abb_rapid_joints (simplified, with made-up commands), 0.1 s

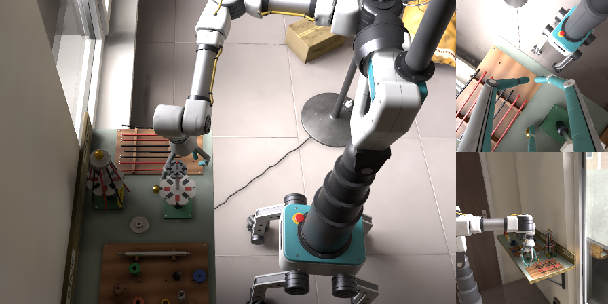R joints 87 17 -109 99 94 -83 -18, 469 -21 39, -23 -18 -96, -19 97 -14, 88, tips 0 -13 199, 11 6 199, -108 63 186. Torso joints 369. Base. Camera 421 857 1493, -3 -53 -84, -100 -5 6
MoveAbsJ [87.1,16.7,-109.5,99.1,93.8,-82.6,-18.0], v10, fine, tool0;
g_MoveTo 88.0;
Set_thumb [0.0,-13.0,199.4];
Set_index [11.4,6.5,199.4];
Set_middle [-108.1,62.8,185.8];
Set_torso [368.6];
Set_base [0.0,0.0,0.0];

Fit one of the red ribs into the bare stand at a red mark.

MoveAbsJ [86.8,15.5,-109.1,96.5,94.2,-83.1,-19.4], v150, fine, tool0;
g_MoveTo 87.8;
Set_thumb [0.0,-12.8,199.3];
Set_index [11.1,6.8,199.0];
Set_middle [-108.2,62.9,185.7];
Set_base [-0.1,0.0,0.0];
